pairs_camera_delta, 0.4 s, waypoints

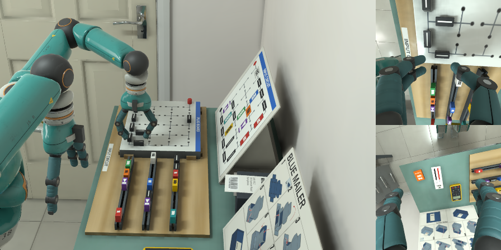R -239 112 1014, -2 85 52, 16 -51 84, 126, tips 0 -75 146, 12 74 147, -12 74 147. L -159 26 1572, -5 86 51, 100 6 1, 45, tips 0 31 145, 12 -31 147, -12 -30 146. Base. Camera 931, 2 -85 -52

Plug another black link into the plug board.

R: position x=+0 y=+0 z=+0 | L: position x=+32 y=+73 z=-119 rotation rx=-0.1 ry=+0.3 rz=-1.4 grip=+1 thumb thumb_x=+0 thumb_y=+1 thumb_z=+0 index index_x=+0 index_y=+0 index_z=+0 middle middle_x=+0 middle_y=+0 middle_z=+0 | base forward=+0 left=+0 turn_left=+0.0
